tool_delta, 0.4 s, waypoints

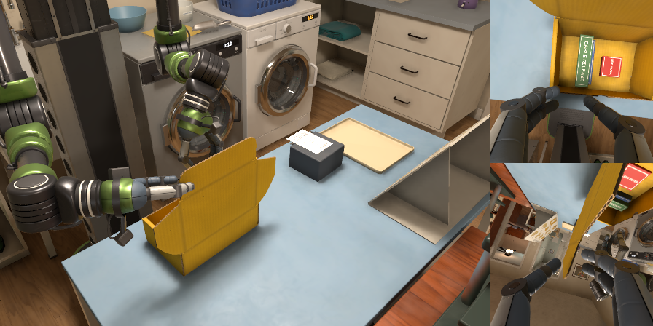R -128 483 582, 69 36 63, -72 40 56, 30, tips 0 -24 146, 12 23 147, -12 23 147. L -106 604 811, 15 98 -15, -73 0 -69, 36, tips 0 27 145, 12 -26 146, -12 -26 147. Base. Camera 737, 0 59 80, 100 1 0

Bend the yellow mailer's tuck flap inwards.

R495502509501501496488t500507500i500493500m500493500 L499500500t500500500i500500500m500500500 B500500500
